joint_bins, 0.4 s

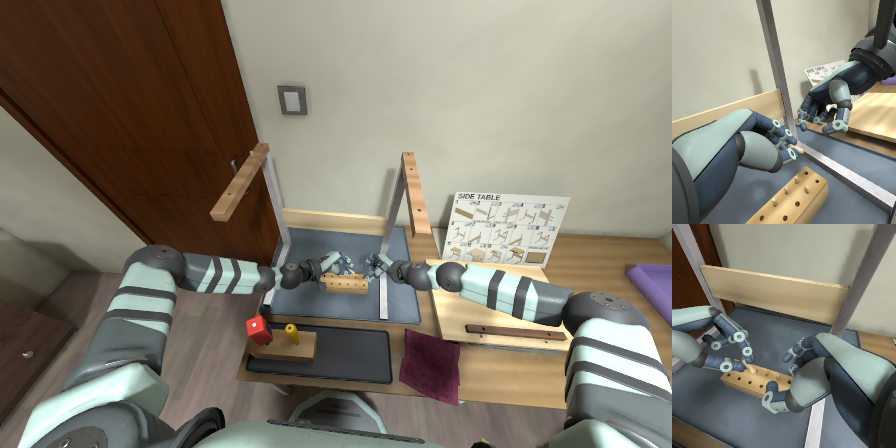R joints 76 44 74 102 16 18 -29, 512 -51 184, -9 69 -71, 99 -3 -16, 21, tips 14 17 95, 14 64 98, 5 36 69, -8 34 55. L joints 78 36 52 97 -23 11 -58, 509 2 186, 2 -71 -71, -91 29 -31, 0, tips 12 -34 103, 19 -47 105, 5 -42 103, -8 -36 47. Torso joints 830. Base. Head 6 48. Camera 134 7 822, 67 7 -74, 10 -100 0

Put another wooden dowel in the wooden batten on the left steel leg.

128 128 128 128 128 128 128 255 127 112 131 132 142 129 129 166 147 128 128 128 128 128 128 128 128 128 128 0 128 128 128 128 128 128 128 128 128 128 128 128 128 128 128 128 128 128
